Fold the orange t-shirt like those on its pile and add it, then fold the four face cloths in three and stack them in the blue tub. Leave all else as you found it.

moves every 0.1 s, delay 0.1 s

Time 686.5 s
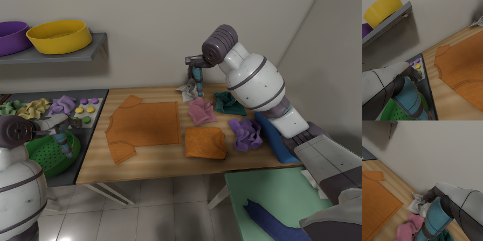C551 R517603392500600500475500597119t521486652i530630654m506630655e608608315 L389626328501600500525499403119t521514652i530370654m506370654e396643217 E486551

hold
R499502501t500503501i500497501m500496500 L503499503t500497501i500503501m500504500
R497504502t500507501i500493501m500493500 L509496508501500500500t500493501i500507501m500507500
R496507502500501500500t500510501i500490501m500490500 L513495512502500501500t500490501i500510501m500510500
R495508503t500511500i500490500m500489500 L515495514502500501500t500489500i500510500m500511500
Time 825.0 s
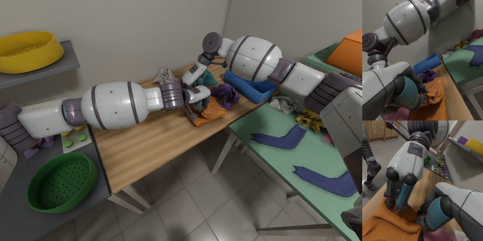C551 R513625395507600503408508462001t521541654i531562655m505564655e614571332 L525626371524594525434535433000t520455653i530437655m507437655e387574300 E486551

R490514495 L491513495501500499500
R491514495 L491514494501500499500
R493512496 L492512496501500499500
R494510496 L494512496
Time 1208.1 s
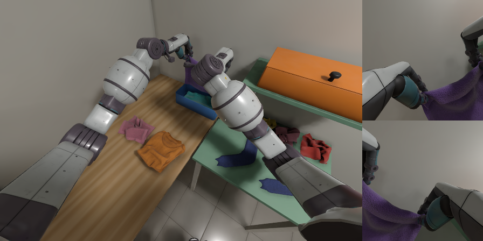C551 R551595412533580550553440561000t521544653i530563655m507562653e595626303 L510595440544580541451560436000t522454654i531433655m505439654e418606311 E493551

R505506501498500502500 L504505502498500502500
R506506502497500502500 L504504503498499503500
R507508502497500503500 L505506503497499503500
R507509502497501503500 L506506503497500503500
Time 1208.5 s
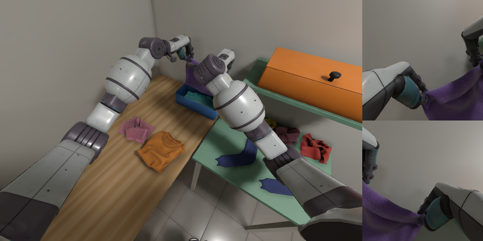C551 R553598412530583547555444563000t521544653i530563655m507562653e596627301 L511598441541583539450556434000t522454654i531433655m505439654e420605313 E493551

R507509502497500503500 L505506503497500503500
R506508502497500502500 L504506503497499503500
R505506501497500502500 L504505502
R503504501 L503503502498500502500
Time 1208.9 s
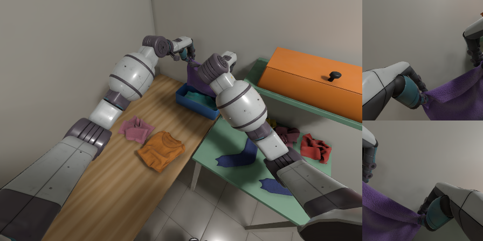C551 R556601413527586543557449565000t521544653i530563655m507562653e596627300 L513600442537586536448551431000t522454654i531433655m505439654e422603315 E493551

R502502500499500501500 L501502501
R501501500
hold
hold
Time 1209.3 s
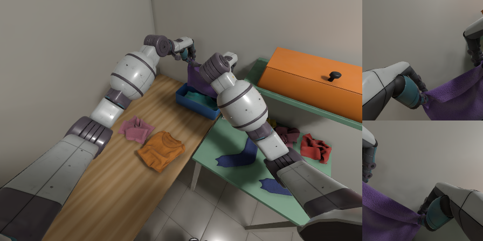C551 R556602413526587542557451565000t521544653i530563655m507562653e596627300 L513601442536587534447549431000t523454654i531433655m505440654e423602315 E493551

hold
hold
hold
hold
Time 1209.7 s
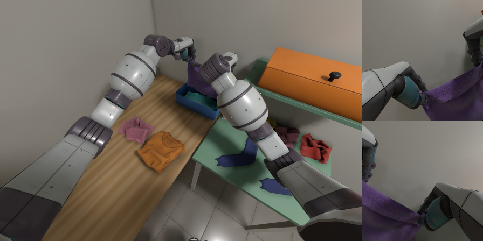C551 R556602413526587542557450565000t521544653i530563655m507562653e596627300 L513601442536587534447550431000t522454654i531433655m505440654e423602315 E493551

hold
hold
hold
hold
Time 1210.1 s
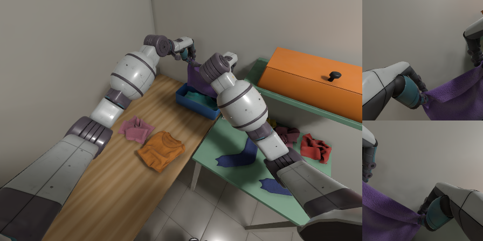C551 R556602413527587542557450565000t521544653i530563655m507562653e596627300 L513601442536587534447550431000t522454654i531433655m505440654e423602315 E493551

hold
hold
R500501501 L501502501
R501503502 L501504502
R501505501 L501506502
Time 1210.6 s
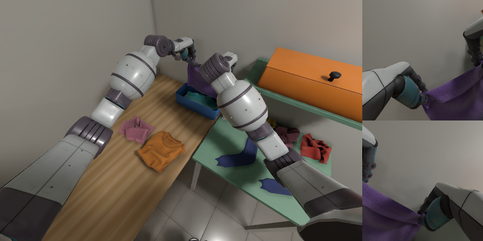C551 R557603413527587542557450565000t521544653i530563655m507562653e596627300 L514601443536587534447549431000t522454654i531433655m505440654e423602316 E493551

R501506501 L501506501
R499507499 L499508499
R498509496499500501500 L497510497
R495512493e501504494 L495513493499500501500
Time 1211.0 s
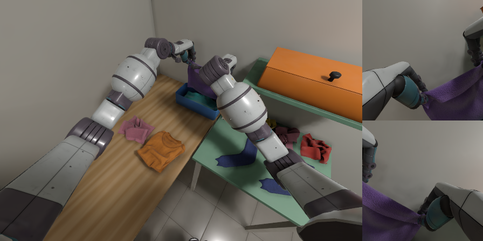C551 R556606413526587542557451566000t521544653i530563655m507562653e596629298 L513605442536587534447549431000t522454654i531433655m505440654e423604314 E493551

R494514491499500501500 L494514491498500501500
R492515488498500501500 L492515489498500501500
R491515486498500502500 L490515487498500502500
R490515486498500502500 L490515485498500502500
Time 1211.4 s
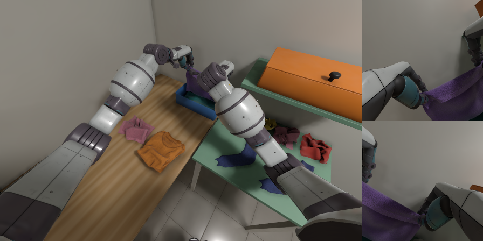C551 R553612408524588540558454567000t521544653i530563655m507562653e595632295 L510611437534588532446547430000t522455654i531434655m505440654e419608311 E493551

R491516486498500502500 L491515486498500502500
R493516489498500501500 L492517489497500502500
R495517492497500502500e499505493 L495517493497500502500
R497517496497501502500 L497517496497500502500
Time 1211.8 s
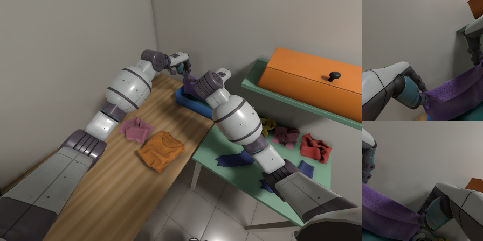C551 R550619403522590537559457568000t521544653i530563655m507562653e594635291 L507618433532590529445543428000t522455654i531434655m505440654e416611307 E493551

R498516497497501502500 L498517497497500502500
R498516498497500502500 L498516498497500502500
R499514498498500502500 L498514498
R500512499499500502500 L499512499498500501500i498525488
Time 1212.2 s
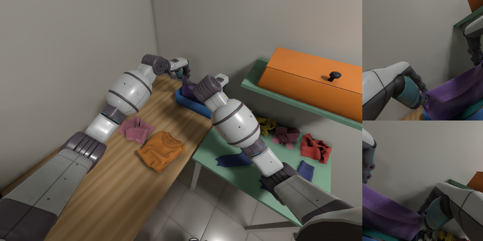C551 R549626402519592534561462569000t521544653i530563655m507562653e593637288 L506625431530592526444539427000t522455654i531434655m505440654e416612306 E493551

R500510499499500501500 L500511499
R500506500 L500506500499500501500
L500502500
Li500526488
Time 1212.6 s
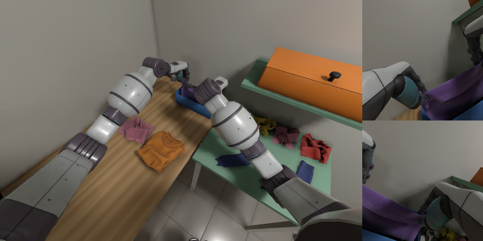C551 R549629402519592533561463570000t521544653i530563655m507562653e593638287 L506628431529593525444537426000t521454654i529433655m505440654e416612306 E493551

hold
hold
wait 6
R502502502 L501502502
R503504504 L503504504
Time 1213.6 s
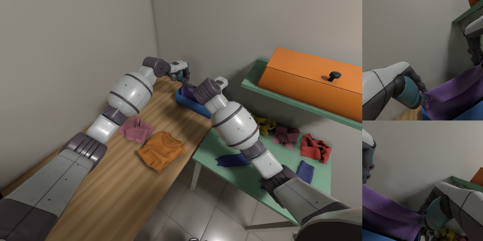C551 R549629402519592533561463570000t521544653i530563655m507562653e593638287 L506627431529593525444537426000t522455654i529433655m505440654e417612306 E493551

R504506506 L504506506
R505506506 L504507507
R505507507 L505508507
R506508508e505497500 L505509508
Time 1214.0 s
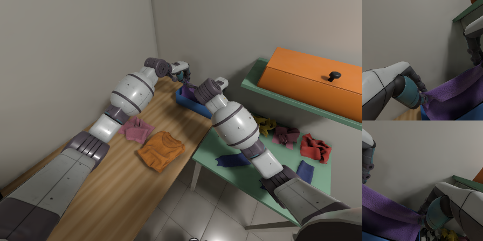C551 R551631404519593533561463570000t521544653i530563655m507562653e593638287 L508630434529593524444537426000t522455654i529433655m505440654e419612308 E493551

R507509510e506497501 L506509510
R508510511 L508510512501500500500
R509514513 L510514513
R510514516501499500500 L510514515
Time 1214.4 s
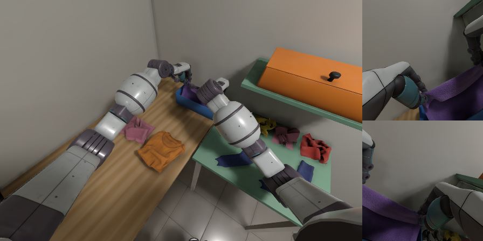C551 R554635409519593533561463570000t521544653i530563655m507562653e595637287 L511635438529592525444537426000t522455654i529433655m505440654e425611310 E493551

R510514515 L510513515501500499500
R509514512501500500500 L509515513
R506512507499500501500 L505513507499500501500
R502509502498500502500 L501509502498500503500
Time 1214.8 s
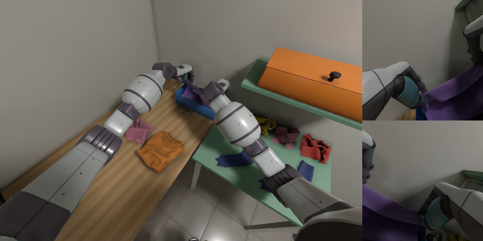C551 R557641414519592533561462570000t521544653i530563655m507562653e595637287 L515641444530592525444538426000t522455654i529433655m505440654e431609313 E493551

R498507497496500504500 L498507498496499504500
R496508493495500504500 L496507495495499504500
R495506492495500504500 L495505493495500504500
R494505492496500504500 L494505492496500503500
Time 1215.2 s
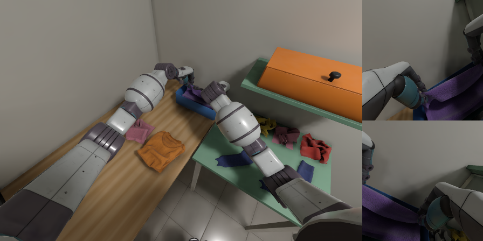C551 R557645413514595528563470572000t521544653i530563655m507562653e594638287 L513644443525595520443531424000t522455654i529434655m505440654e431608314 E493551

R494503491497500503500 L494504491496500503500
R494503491497500503500e500501498 L493504490496500503500
R494502491497500502500 L494502491497500502500
R495501492497500502500 L494502492497500502500
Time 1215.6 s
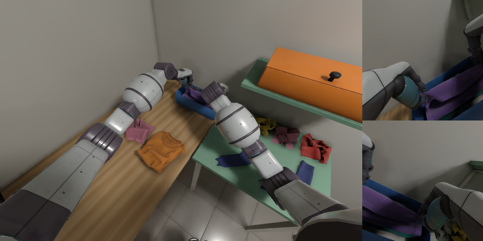C551 R554646409509597524564476573000t521544653i530563655m507561653e593638286 L511646438520597515441524423000t522455654i529434655m505440654e429608313 E493551

hold
R499500499
hold
hold
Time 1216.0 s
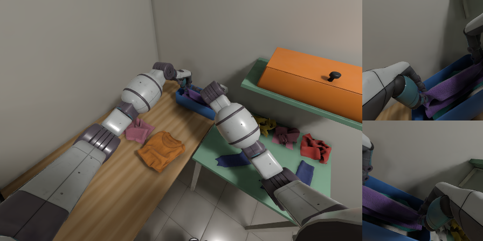C551 R553647407508597522564478573000t521544653i530563655m507561653e593639285 L510646437519597513441522422000t522455654i529434655m505440654e428608313 E493551

hold
hold
R499500498 L499500498
R498500496 L498500496
R497500495 L497500495
